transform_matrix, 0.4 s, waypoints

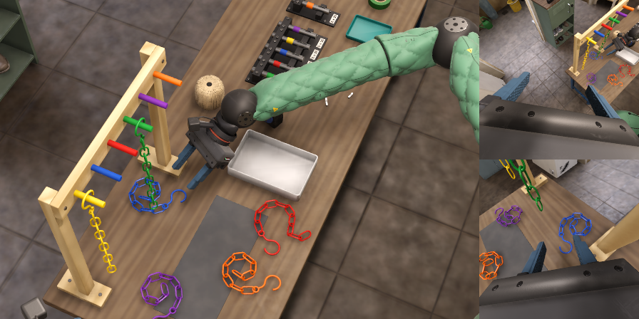R 827 -316 97, 44 59 -67, 80 -59 0, 53. L 796 265 621, 56 -47 -68, -81 -51 -31, 110. Camera 417 520 1665, 17 -50 -85, -95 -32 0
right matrix: 0.399 0.804 0.440 0.827 0.543 -0.594 0.594 -0.316 0.739 0.002 -0.674 0.097; gripper: 0.053
left matrix: 0.202 -0.805 0.557 0.796 -0.720 -0.508 -0.472 0.265 0.663 -0.306 -0.683 0.621; gripper: 0.110

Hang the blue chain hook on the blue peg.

right matrix: 0.348 0.863 0.367 0.830 0.588 -0.506 0.631 -0.328 0.730 -0.004 -0.684 0.068
left matrix: 0.202 -0.805 0.558 0.796 -0.720 -0.508 -0.473 0.266 0.664 -0.306 -0.682 0.621
